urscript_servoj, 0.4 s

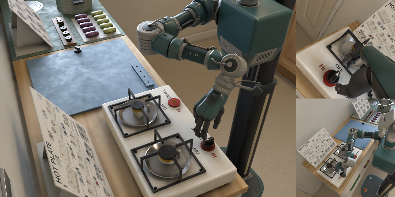R joints 86 -11 -90 109 50 -99 99, 346 250 1010, -1 0 -100, 96 29 -1, 47, tips 15 16 125, 24 78 126, 6 78 125, -10 40 66, -22 39 59. Torso joints 719. Base. Camera 826 826 1767, -32 -69 -65, -90 43 -2
servoj([1.4993, -0.1857, -1.5690, 1.9032, 0.8798, -1.7342, 1.7269])
rq_move(130)
set_thumb([0.015, 0.016, 0.125])
set_index([0.024, 0.078, 0.126])
set_middle([0.006, 0.078, 0.125])
set_ring([-0.010, 0.040, 0.066])
set_little([-0.022, 0.039, 0.059])
set_torso([0.719])
set_base([0.000, 0.000, 0.0000])

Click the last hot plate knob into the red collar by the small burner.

servoj([1.4991, -0.1807, -1.5682, 1.9100, 0.8793, -1.7347, 1.7283])
rq_move(131)
set_thumb([0.016, 0.016, 0.125])
set_index([0.024, 0.077, 0.126])
set_little([-0.021, 0.039, 0.059])
set_base([0.000, -0.035, 0.0001])
